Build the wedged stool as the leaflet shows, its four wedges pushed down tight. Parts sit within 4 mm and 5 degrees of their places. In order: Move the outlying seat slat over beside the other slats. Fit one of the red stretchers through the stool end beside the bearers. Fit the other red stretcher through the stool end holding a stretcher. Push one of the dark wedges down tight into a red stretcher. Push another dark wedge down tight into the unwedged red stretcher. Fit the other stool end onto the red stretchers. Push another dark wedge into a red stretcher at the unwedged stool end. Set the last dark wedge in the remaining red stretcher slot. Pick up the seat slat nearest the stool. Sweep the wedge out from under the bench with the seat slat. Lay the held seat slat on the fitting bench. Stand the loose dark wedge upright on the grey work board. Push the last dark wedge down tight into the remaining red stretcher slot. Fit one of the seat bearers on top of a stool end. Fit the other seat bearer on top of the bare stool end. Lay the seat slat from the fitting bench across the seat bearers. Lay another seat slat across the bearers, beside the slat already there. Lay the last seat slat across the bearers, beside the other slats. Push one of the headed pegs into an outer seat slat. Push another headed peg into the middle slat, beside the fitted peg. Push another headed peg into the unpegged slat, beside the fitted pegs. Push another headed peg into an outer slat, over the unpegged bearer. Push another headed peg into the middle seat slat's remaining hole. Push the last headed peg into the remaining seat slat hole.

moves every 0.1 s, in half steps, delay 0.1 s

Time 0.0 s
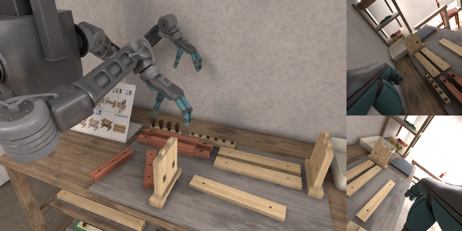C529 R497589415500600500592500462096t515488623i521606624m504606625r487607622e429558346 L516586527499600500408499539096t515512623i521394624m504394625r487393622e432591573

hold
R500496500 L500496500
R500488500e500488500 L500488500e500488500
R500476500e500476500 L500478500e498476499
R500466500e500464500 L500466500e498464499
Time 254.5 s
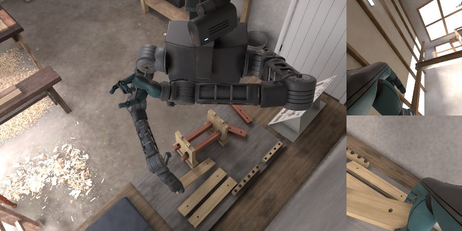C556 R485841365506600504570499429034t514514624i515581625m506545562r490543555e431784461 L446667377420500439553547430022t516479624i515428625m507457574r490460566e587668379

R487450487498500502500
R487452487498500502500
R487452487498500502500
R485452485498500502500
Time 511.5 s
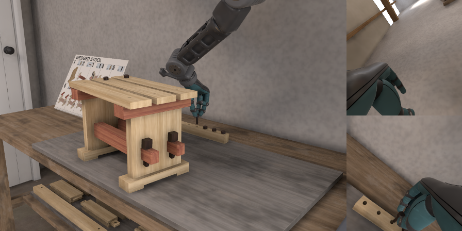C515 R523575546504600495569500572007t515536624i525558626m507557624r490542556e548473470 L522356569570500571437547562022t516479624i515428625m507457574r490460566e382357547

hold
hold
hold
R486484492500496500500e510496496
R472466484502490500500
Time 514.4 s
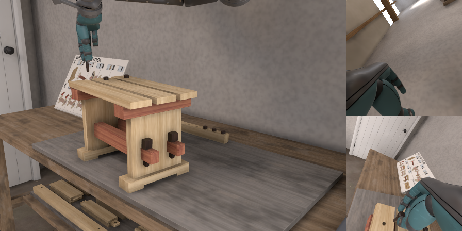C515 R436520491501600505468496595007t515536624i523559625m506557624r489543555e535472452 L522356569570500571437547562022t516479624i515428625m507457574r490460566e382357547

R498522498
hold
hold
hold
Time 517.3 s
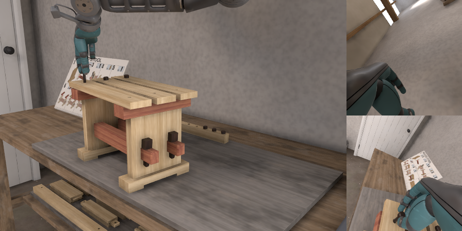C515 R436528491499600503467497594007t514536624i523559625m506557624r489543555e536473454 L522356569570500571437547562022t516479624i515428625m507457574r490460566e382357547

hold
R498502502
R496502504
hold
hold
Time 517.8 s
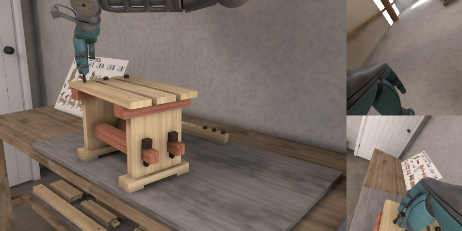C515 R435528491499600503467497594007t514536624i523559625m506557624r489543555e535473454 L522356569570500571437547562022t516479624i515428625m507457574r490460566e382357547

hold
Rt501506498i499495499m500499500
Rt500499500i500499500m500499500
Rt500498500i500502500m500502500
Rt500496500i500504500m500504500
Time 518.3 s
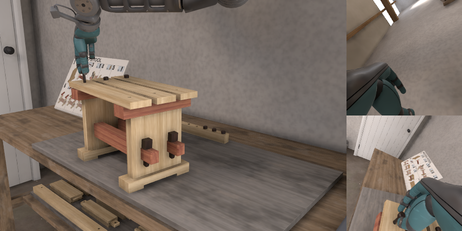C515 R435528491499600503467497594009t514534624i524559625m506557625r489543555e535473454 L522356569570500571437547562022t516479624i515428625m507457574r490460566e382357547

Rt501494500i500507500m500508500r500499503
Rt501494500i500506500m500507501r500499505
Rt501496500i500503500
Rr501499505
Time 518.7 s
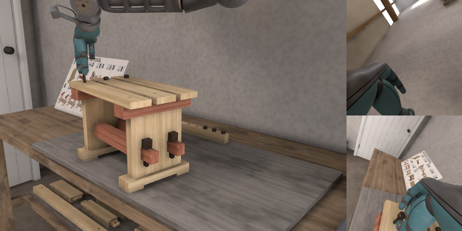C515 R435528491499600503467497594023t514528624i524566625m506565625r489542560e535473454 L522356569570500571437547562022t516479624i515428625m507457574r490460566e382357547

R500496498m501501500r501499505
R502488498
R502482498r500499503
R502482498r500499502
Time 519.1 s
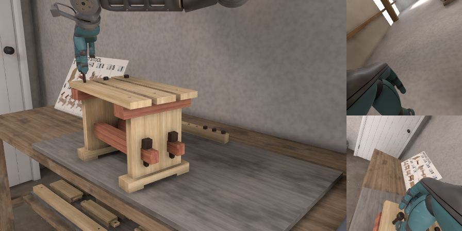C515 R435526491499600503467497594023t515528624i524566625m506566625r490541565e535473453 L522356569570500571437547562022t516479624i515428625m507457574r490460566e382357547

R502484498t500504500i500495500m500495500
R502488498
Rt500504500i500495500m500495500
Rt500503500i500495500m500495500
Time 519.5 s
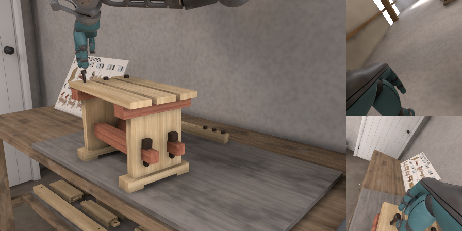C515 R436524491499600503467497594015t515531624i524561625m506561625r490540566e536472453 L522356569570500571437547562022t516479624i515428625m507457574r490460566e382357547

Rt500503500i500495500m500495500
Rt500503500i500495500m500495500
Rt500504500i500494500m500495500
Ri500494500m500495500
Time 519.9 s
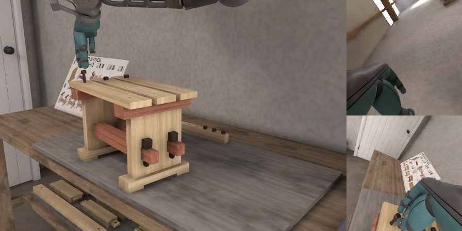C515 R436524491499600503467497594006t515535624i524555626m507555625r490540566e536472453 L522356569570500571437547562022t516479624i515428625m507457574r490460566e382357547

Rt500504501i500495500m500495500
Rt500504501
R498502502t500505500
R496506504t500503499i500499499
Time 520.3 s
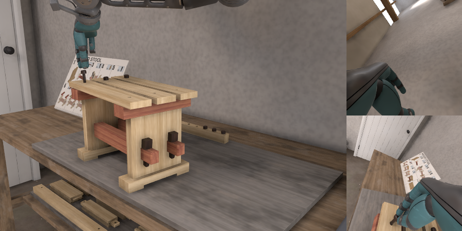C515 R435524491499600503467497594000t515539625i524551626m507551625r490540566e536472453 L522356569570500571437547562022t516479624i515428625m507457574r490460566e382357547

R496510504t500506498i499497499m500497499r500500499
R498510502t501511496i499495498m499495497r500500497
R500510500t501512496i498494498m499494497
R500512498t501506498i499497499m499497499r500500497
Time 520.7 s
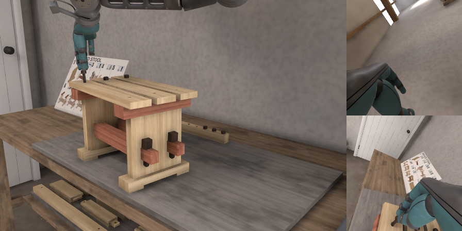C515 R435525491499600503467497594000t515542624i524549625m506549624r490540563e535473453 L522356569570500571437547562022t516479624i515428625m507457574r490460566e382357547

R502514498t501511496i498493498m500494498r500500497
R502518498t502513495i498492497m500493497
R504520498r500500497
R504520498r500500497e502504510
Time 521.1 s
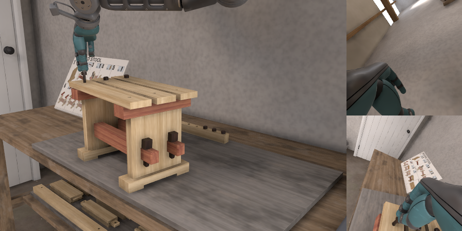C515 R435527491499600503467497594000t515541624i523547625m507547624r490540560e535473453 L522356569570500571437547562022t516479624i515428625m507457574r490460566e382357547

R504522498
R502522498r500501498
R502518498
Rr500501499
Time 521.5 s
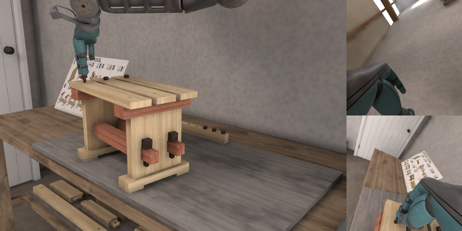C515 R435529491499600503467497594000t515540624i523547624m507547624r490541557e535473454 L522356569570500571437547562022t516479624i515428625m507457574r490460566e382358547

Rm499496498r500501499
hold
Rr500501499
R502514500r499501499
R502518500
R502520500
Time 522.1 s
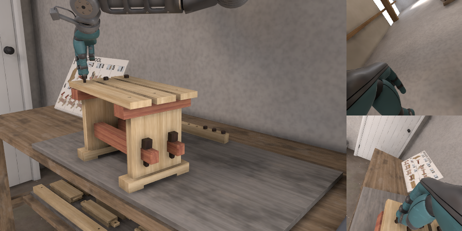C515 R435530491499600503467497594000t515540624i523547624m507547623r489543556e535473454 L522356569570500571437547562022t516479624i515428625m507457574r490460566e382357547

R502522500
R504522500
R504522502
hold
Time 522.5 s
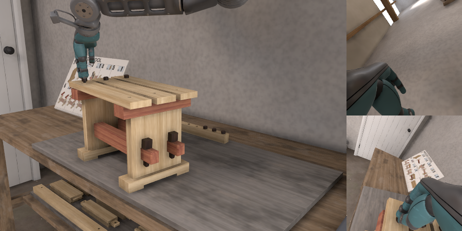C515 R435532491499600503467497594000t515541624i523547624m507547623r489543556e535473455 L522356569570500571437547562022t516479624i515428625m507457574r490460566e382357547

R502516500
hold
hold
R502488500
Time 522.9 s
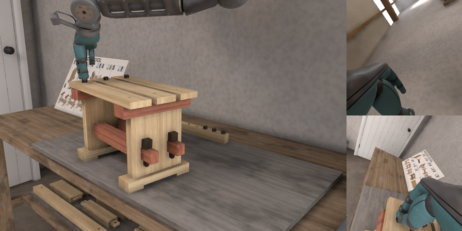C515 R435532491499600503467497594000t515541624i523547624m507547623r489543556e535473455 L522356569570500571437547562022t516479624i515428625m507457574r490460566e382357547

R506466504
R524452516500508500500t501507497i500501500m499501499r501499502
R552458528498518498500t501494500i501512502m501512501r501499505
R576476540498526498500t500485500i501520501m500518501r501497507e544486496
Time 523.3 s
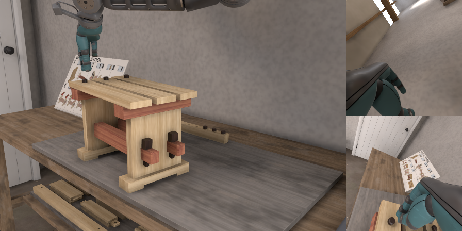C515 R440524494500600502473498596000t515540624i523548625m506551624r490542558e538472453 L522356569570500571437547562022t516479624i515428625m507457574r490460566e382357547

R590490545500530498500t500484501i501520501m500518502r500498507e552486502
R596498549500532498500i500516500m499511501r500499506
R596500549500532498500i500507499
R596504551500532496500t500499500
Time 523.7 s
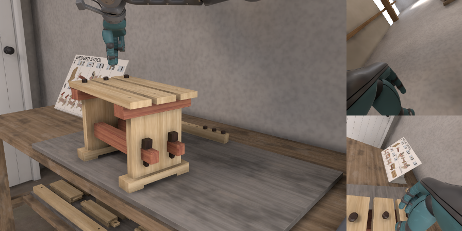C515 R460523503501600501495499600029t515525625i524569626m506568626r490540566e549468453 L522356569570500571437547562022t516479624i515428625m507457574r490460566e382358547

R596508551498532496500
R594516547498534498500e540482508
R592526547500534498500
R590536547500530496500
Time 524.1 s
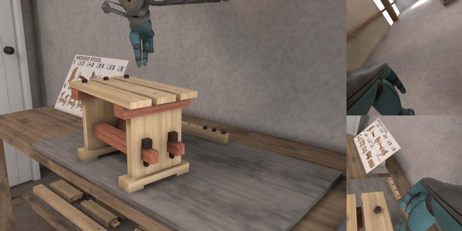C515 R482527515503600499521500598029t515525624i524569625m506568626r490540566e558464454 L522356569570500571437547562022t516479624i515428625m507457574r490460566e382357547

R586546545500526496500
R582556543500526498500
R578562540500526498500
R576566538500524498500e510500518
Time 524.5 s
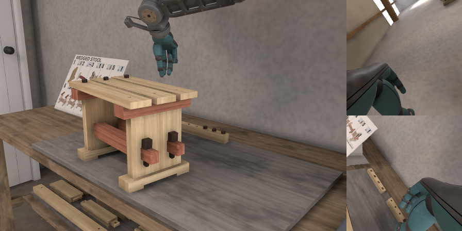C515 R497538523504600498537500593029t515525624i524569625m506568626r490540566e562463455 L522356569570500571437547562022t516479624i515428625m507457574r490460566e382357547

R574570538500524498500
R574572540500524498500
R572572536498524498500
R572570538498524498500
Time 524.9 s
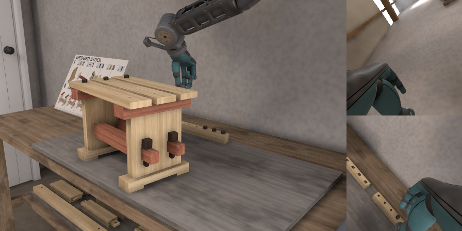C515 R513553531505600497553500585029t515525624i524569625m506568626r490540566e562464459 L522356569570500571437547562022t516479624i515428625m507457574r490460566e382357547

R572568538500524498500
R566562534500522498500e490514526
R558554528500518498500
R544542522500514500500
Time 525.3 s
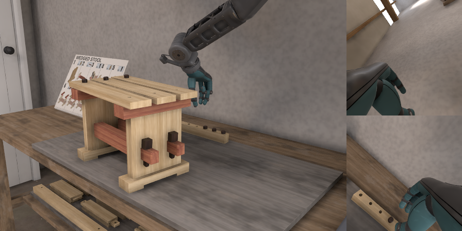C515 R528567538506600495566500575029t515525624i524569625m506568626r490540566e559467464 L522356569570500571437547562022t516479624i515428625m507457574r490460566e382357547

R530530514500510500500
R516514510
hold
R500500498
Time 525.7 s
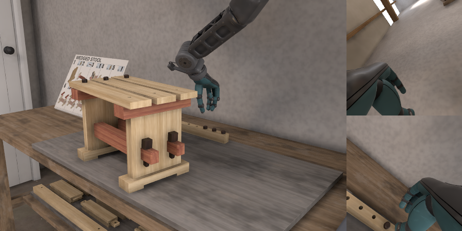C515 R530570540505600495569500573029t515525624i524569625m506568626r490540566e558468466 L522356569570500571437547562022t516479624i515428625m507457574r490460566e382357547

hold
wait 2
R498522500500502500500
R498542498
R496550498500502502500
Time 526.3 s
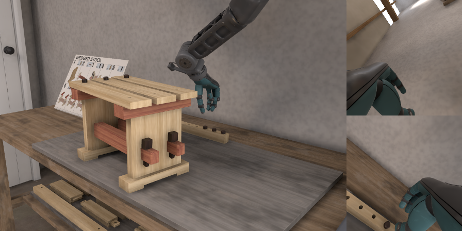C515 R530573540505600495569500572029t515525624i524569625m506568626r490540566e555470467 L522356569570500571437547562022t516479624i515428625m507457574r490460566e382358547

R498544498
R500540498
R498534500t500506500i500495500m500494500
R500526500
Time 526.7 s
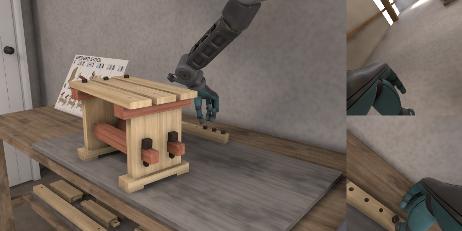C515 R530582539505600495569500572028t515525624i524569625m506568626r490540566e550472470 L522356569570500571437547562022t516479624i515428625m507457574r490460566e382357547

R500520500t500506500i500495500m500494500
R502512500t500505500i500494500m500494500
R500506500t500505500i500495500m500494500
R500504500t500505500i500494500m500494500
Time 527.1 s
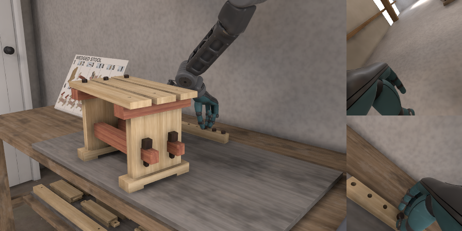C515 R530586539505600495569500572013t515532625i524562626m506560626r490540566e549473471 L522356569570500571437547562022t516479624i515428625m507457574r490460566e382357547

R500504500t500501500i500494500m500494500
Ri500494500m500494500
Rt500501499i500493499m500499499
Rt501509498i499498499m500498498
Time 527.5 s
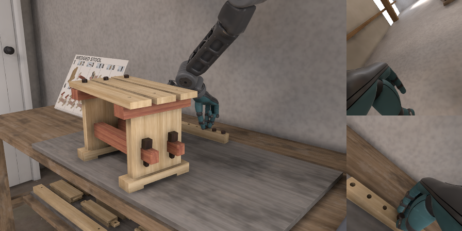C515 R530586540505600495569500572010t515531625i524556626m506555626r490540566e548473471 L522356569570500571437547562022t516479624i515428625m507457574r490460566e382358547

Rt501515496i498496498m500496497r500500498
Rt502520494i498494497m500494497r500500497
Ri498491496
Rt501517494r500500497
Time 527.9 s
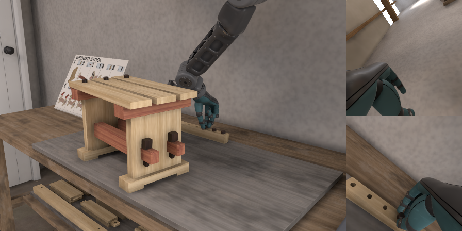C515 R530586540505600496569500572008t515534625i524558626m507555625r490540564e548473471 L522356569570500571437547562022t516479624i515428625m507457574r490460566e382358547

Rt501516495r500500497
hold
Rr500500497
R498496498
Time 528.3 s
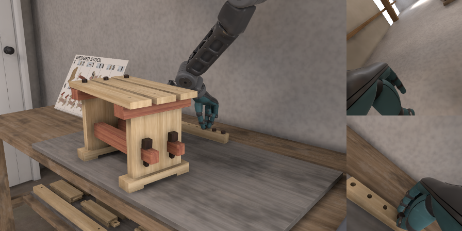C515 R530586540505600496570500572008t515534625i524558626m507555625r490540560e548473471 L522356569570500571437547562022t516479624i515428625m507457574r490460566e382358547

R498488498r500501497
R498482498
R500480500e518492496
R500480500m499493497r500501498
